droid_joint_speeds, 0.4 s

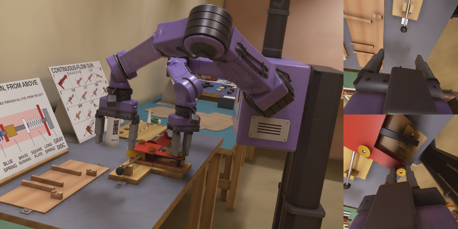R joints 91 23 80 128 -66 -98 -168, 288 -7 77, 0 0 -100, -83 -55 0, 29. L joints 134 45 41 114 -43 -78 -28, 461 210 145, -1 -1 -100, -98 19 0, 87. Torso joints 769. Base. Camera 228 1367 492, 7 -98 -21, -99 -10 12

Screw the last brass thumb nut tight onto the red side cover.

[-0.01, 0.03, 0.00, 0.02, -0.03, 0.01, -0.03, 0.79, 0.00, -0.01, 0.00, -0.01, 0.00, 0.00, 0.00, 0.07, 0.000, 0.000, 0.000, 0.000]
